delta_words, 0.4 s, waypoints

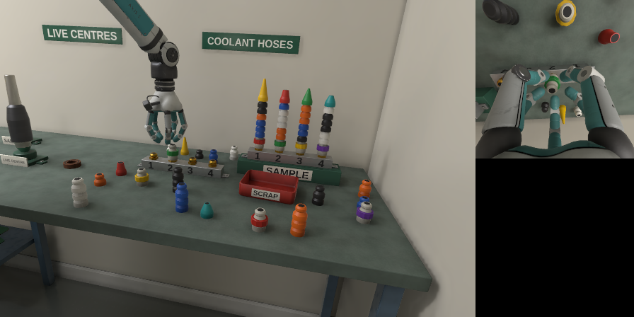R -215 251 878, 0 100 1, -35 0 94, 39, tips 0 -28 146, 26 -8 146, 16 22 145, -16 22 145, -26 -8 145. Base. Camera 1231, 2 33 94, 100 -6 0

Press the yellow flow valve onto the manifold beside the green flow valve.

R left 48 down 40 near 94 ccw 2 open 4t500499500i503499501m501501500r499501501l497499501
